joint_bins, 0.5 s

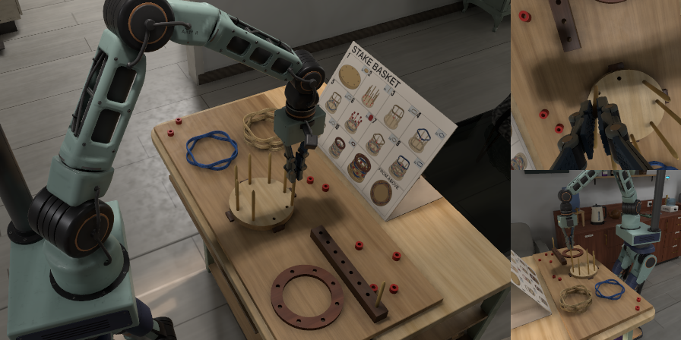R joints -37 31 -26 99 17 54 83, 504 152 1007, -1 0 -100, -98 -20 0, 6. Torso joints 398. Base. Camera 164 -657 1874, 21 68 -70, 96 -29 0

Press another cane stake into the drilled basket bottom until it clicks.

122 132 131 129 129 123 135 0 128 128 128 128
